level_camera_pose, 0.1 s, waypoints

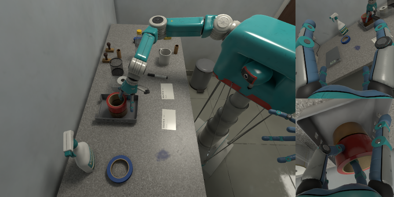R -106 682 500, -32 94 -13, -82 -35 -46, 8, tips 0 -9 121, 80 0 120, 0 12 123, -81 0 120. L 404 447 200, -97 18 15, 10 -25 96, 126, tips 0 73 123, 73 0 123, 0 -73 123, -73 0 123. Camera 768, 2 80 60, 100 -2 0
R474670375468594487418465454008t500500500i500500500m500500500r500500500 L601612300403518515510475596126t500500500i500500500m500500500r500500500

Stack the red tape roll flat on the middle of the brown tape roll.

R474672375467594486419465454000t500521485i504500497m500463467r496500497
